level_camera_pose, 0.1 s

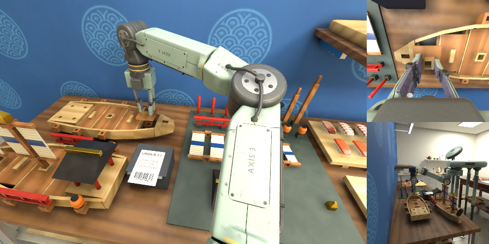R -136 375 524, 0 100 0, -99 0 15, 27. Base. Head 29 40. Camera 498, 0 65 76, 100 0 0
R466594381500600500401500515027 B500500500 E500500

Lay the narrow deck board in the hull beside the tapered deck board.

R465598381500600500401500515016
